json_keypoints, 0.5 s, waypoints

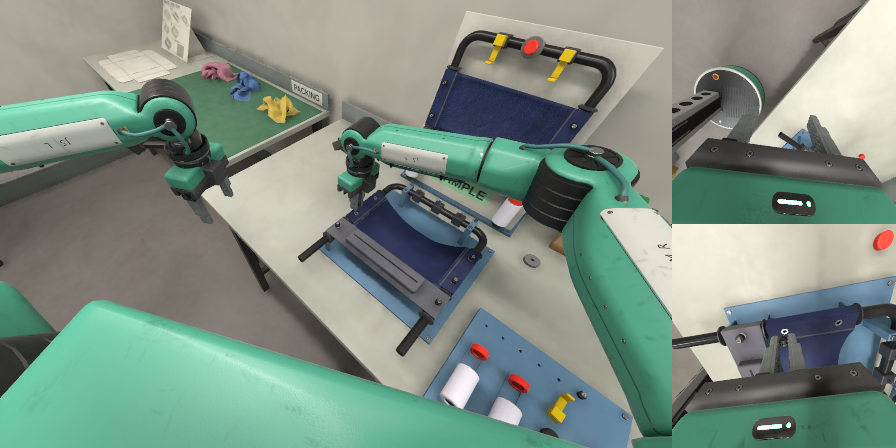R 628 95 927, 0 -1 -100, 87 -49 0, 13. L 430 369 1050, 0 0 -100, 100 -1 0, 72. Base. Head 15 51. Camera 129 23 1452, 61 16 -78, 26 -97 0
{"right": {"points": [628.1, 96.2, 1046.9, 613.5, 103.0, 926.9, 642.0, 86.9, 927.0]}, "left": {"points": [430.4, 368.8, 1169.9, 476.4, 368.7, 1049.9, 384.3, 369.6, 1049.9]}, "base": [0.0, 0.0, 0.000], "head": [0.262, 0.885]}

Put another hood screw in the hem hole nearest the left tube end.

{"right": {"points": [627.5, 92.3, 1027.8, 619.2, 96.7, 907.8, 636.6, 86.9, 907.9]}, "left": {"points": [430.1, 367.7, 1169.7, 476.6, 368.0, 1049.9, 384.6, 369.0, 1049.5]}, "base": [0.0, 0.0, 0.001]}
